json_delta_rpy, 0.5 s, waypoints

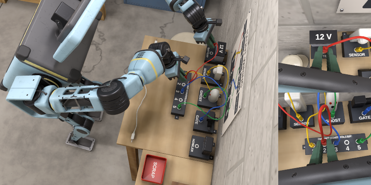R 609 40 101, 56 -1 -83, 12 -99 9, 12. L 709 245 101, 55 -5 -84, -22 -97 -9, 12. Base. Camera 599 -683 1412, -11 42 -90, 97 23 -2

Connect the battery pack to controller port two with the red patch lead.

{"right": {"position": {"x": -0.1, "y": 2.5, "z": -30.3}, "rotation": {"roll": 5.9, "pitch": -5.4, "yaw": -5.9}, "grip": 0.00}, "left": {"position": {"x": 0.6, "y": -0.6, "z": -30.4}, "rotation": {"roll": -6.6, "pitch": -5.5, "yaw": 5.5}, "grip": 0.00}, "base": {"forward": 0.0, "left": 0.1, "turn_left": 0.0}}
